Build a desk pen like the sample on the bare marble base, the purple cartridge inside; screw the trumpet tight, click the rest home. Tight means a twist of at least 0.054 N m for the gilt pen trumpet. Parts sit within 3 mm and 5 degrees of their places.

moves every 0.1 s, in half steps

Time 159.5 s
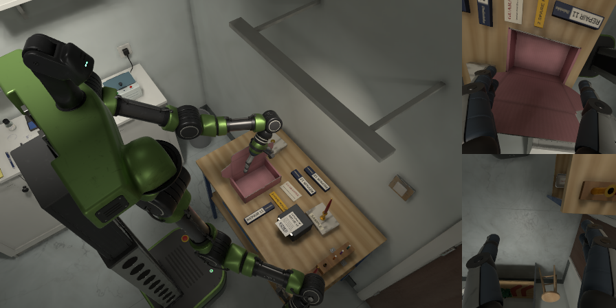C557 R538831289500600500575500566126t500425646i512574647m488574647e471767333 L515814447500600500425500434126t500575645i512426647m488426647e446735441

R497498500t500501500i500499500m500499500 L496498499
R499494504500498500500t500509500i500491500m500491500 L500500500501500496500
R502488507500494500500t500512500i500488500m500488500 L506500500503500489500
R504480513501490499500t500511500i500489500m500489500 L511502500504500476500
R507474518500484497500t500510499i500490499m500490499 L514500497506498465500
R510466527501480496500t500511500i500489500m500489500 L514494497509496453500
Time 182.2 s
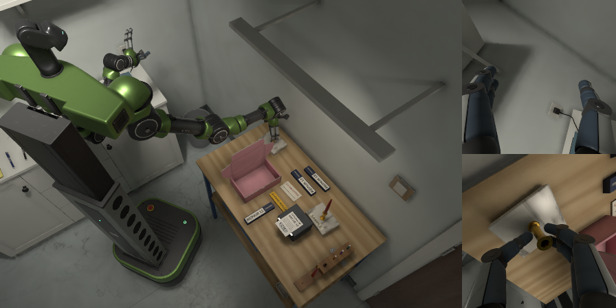C557 R538849507509595471528470409020t500481645i512517647m488518647e468771461 L365764601515498599543590495126t500575645i512426647m488426647e318798483

R491496494501354501500t500501500
R493498493501354501500
R493498493501356501500
R494498492501356501500
R494496492500356500500
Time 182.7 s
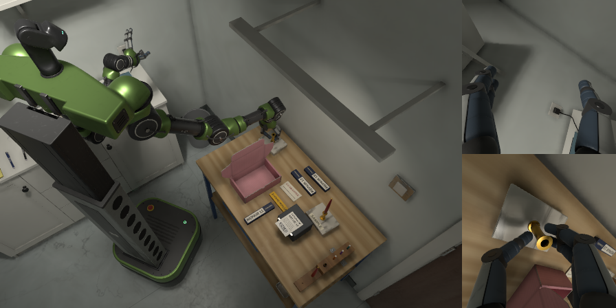C557 R538849506528596491591470471019t500481645i512517647m488517646e467772460 L365764601515498599543590495126t500575645i512426647m488426647e318798483

R497496492500356500500
R498496493500354500500
R501498493499354501500
R501498493499354501500
R503498494499356501500
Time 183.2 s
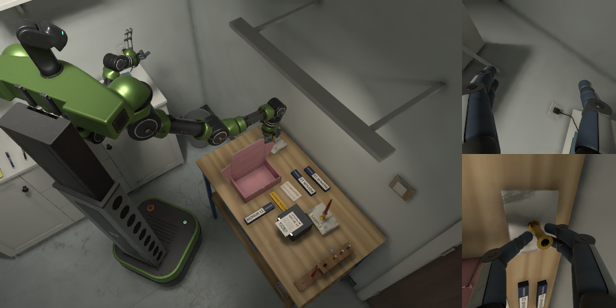C557 R538849505522595521569470566019t500481645i512517647m488517646e467772460 L365764601515498599543590495126t500575645i512426647m488426647e318798483

R504496496500356500500
R504496496499356499500
R503498497499354499500
R503498500499354499500
R503498503500354500500
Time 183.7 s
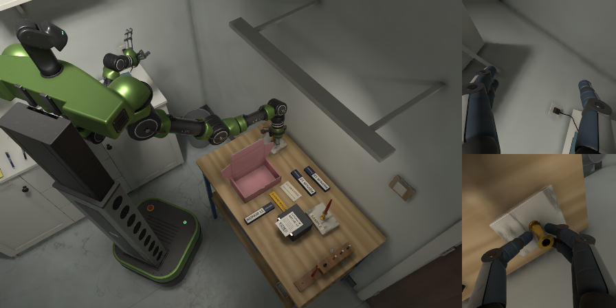C557 R539849505490595528467470590019t500481645i512517647m488517646e468772460 L365764601515498599543590495126t500575645i512426647m488426647e318798483

R503496503500358500500
R503496503499376499500
R503496503500402497500t500504500i500495499m500496500
R500498503500438497500i500494499
R499498499t500505500i500494500m500496500
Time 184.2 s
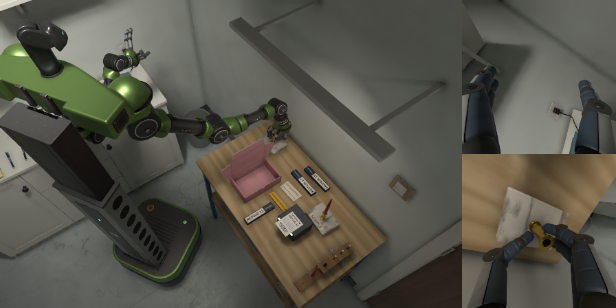C557 R540849506473596510411471535014t500484645i512514646m488515646e469771460 L365764601515498599543590495126t500575645i512426647m488426647e318798483

Rt500505500i500500501m500495500
Rt500505500i500501500
Rt500505500m500495500
Rt500502499i500496499m500498499
Rt500505497i500492498m500495498
Rt500509495i500489496m500492496
hold
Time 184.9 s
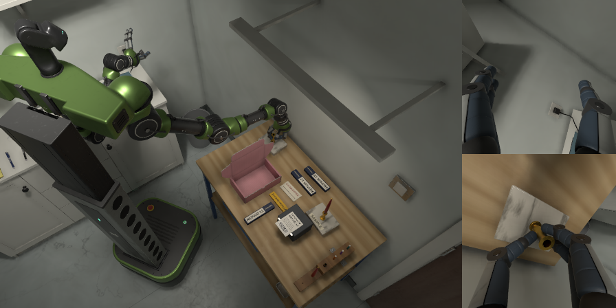C557 R540849506473596509410471531006t500489645i512512647m488512647e468771460 L365764601515498599543590495126t500575645i512426647m488426647e318798483

R496496499500504500500t500506498i500494498m500494498
R497496497500526500500
R496496496500554500500i500495499
R494496494500592500500
R491496494500620500500
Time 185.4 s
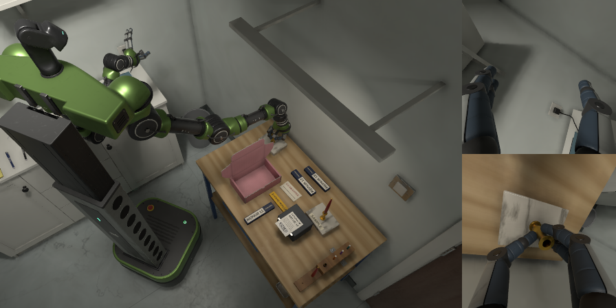C557 R540849506476596516421471554005t500489645i512511647m488511646e468771460 L365764601515498599543590495126t500575645i512426647m488426647e318798483

R490496493500638500500
R489498495500644500500t500508497i500494498
R489498497500644500500t500509496i500493497m500493497
R489498497500644500500t500510496
R489496500500644500500
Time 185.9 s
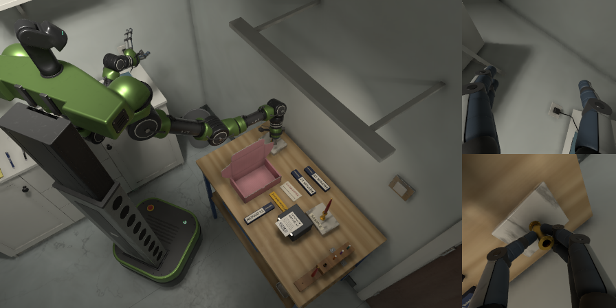C557 R539849505499596530495470595005t500489645i512511647m488511646e467772459 L365764601515498599543590495126t500575645i512426647m488426647e318798483

R490496502499646501500i500493497
R492496506499646501500
R493496507501646501500
R494496509501646501500
R496496507503646500500
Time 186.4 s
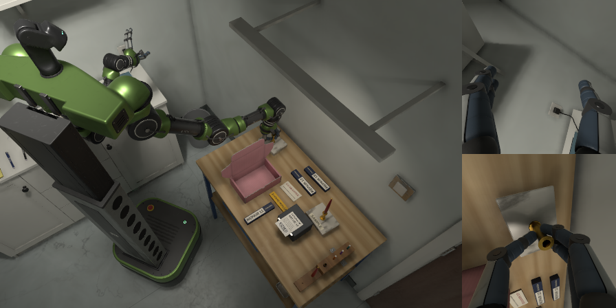C557 R538849506527596512586471542004t500489645i512510646m488510646e467772460 L365764601515498599543590495126t500575645i512426647m488426647e318798483

R499496507501646501500
R500496508501646499500
R502496507501646499500
R504498507501646499500
R506496506503646500500
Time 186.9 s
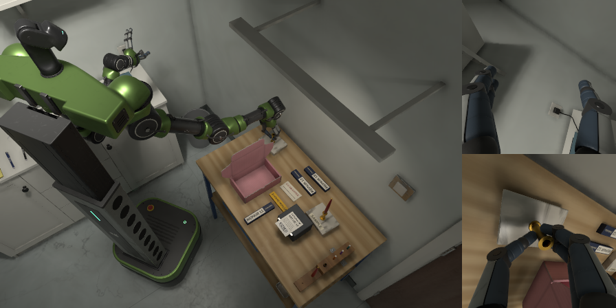C557 R538849507524595482578470445005t500489645i512510646m488510646e468772461 L365764601515498599543590495126t500575645i512426647m488426647e318798483

R506496503503648500500
R507496501503648497500
R508498500503646497500
R507498498500646497500
R506496497501642499500
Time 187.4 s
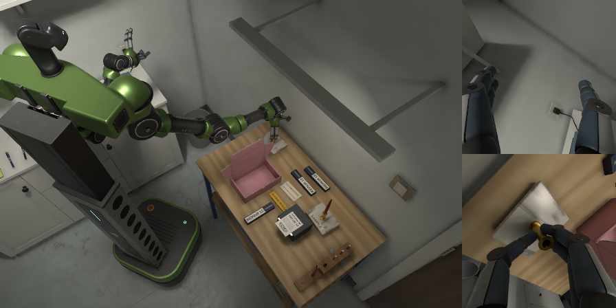C557 R539849507496595470489470405005t500489645i512510646m488510646e469771461 L366764601515498599543590495126t500575645i512426647m488426647e318798483

R506496497500624497500
R504498496501600496500
R500496497500562497500
R499496499500532497500t500508497i500495498m500495498
Rt500507497
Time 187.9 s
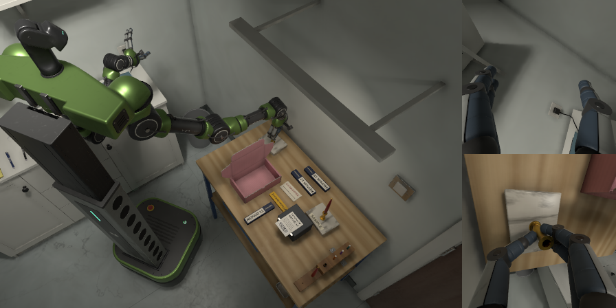C557 R540849507479596479433470432004t500489645i512510646m488510646e469771461 L366764601515498599543590495126t500575645i512426647m488426647e318798483

Rt500508497
Rt500506497i500495498m500496498
hold
Rm500495498
Rt500506498
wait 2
R496494499500498500500t500503499i500497499m500498499
R496494499500492500500t500500499i500499500m500499500
R494494500501470501500t500499500i500501500m500502500
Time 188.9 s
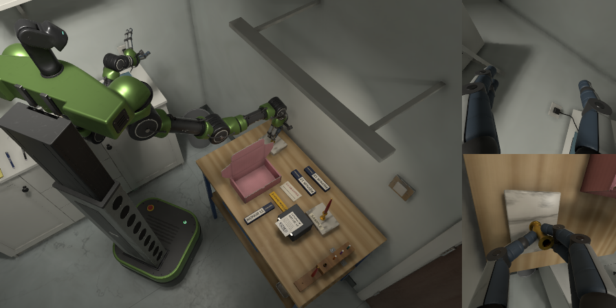C557 R540849507479596479432471433006t500489645i512511647m488511646e468771461 L366764601515498599543590495126t500575645i512426647m488426647e318798483

R493494502501444501500t500498500i500503500m500503500
R493494502503410500500t500497500i500504500m500505500
R490494502501382499500t500497500
R489494500501364499500m500502500
R490496499500356500500t500498500i500502499m500501500
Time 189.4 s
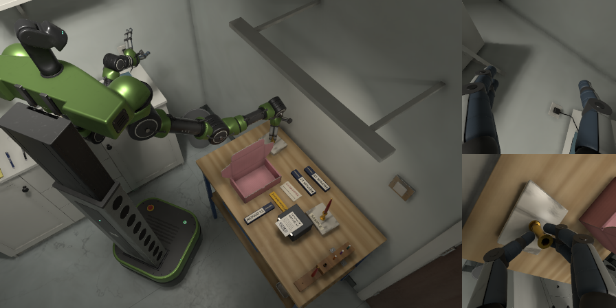C557 R539848507496596471488471405014t500484645i512516647m488516646e468772460 L365764601515498599543590495126t500575645i512426647m488426647e318798483

R490496496500354500500t500498500m500501500
R490498496501354501500
R491498494501354501500i500501500
R491498494501356501500
R493496493500356500500
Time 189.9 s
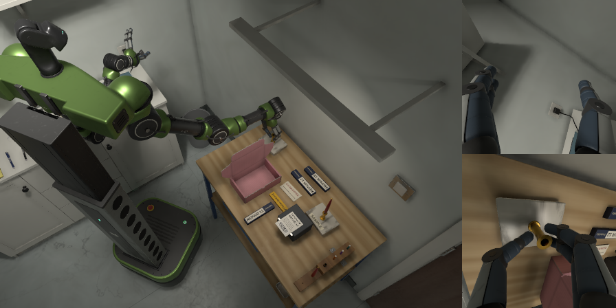C557 R538848507524596483577471444017t500483645i512517646m488517646e467772460 L365764601515498599543590495126t500575645i512426647m488426647e318798483

R494496492500356500500
R496496490500356500500
R497498492500356500500
R500498492500354500500
R501498493500354500500
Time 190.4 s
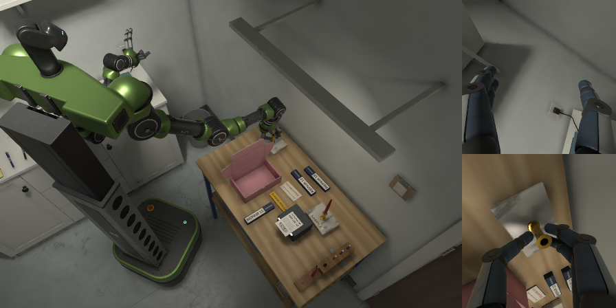C557 R538848506527595513587470540017t500483645i512517646m488517646e467773459 L365764601515498599543590495126t500575645i512426647m488426647e318798483

R501496493499354501500
R503496494499356501500
R503496497500356500500
R503498497500354500500
R504498499499354499500
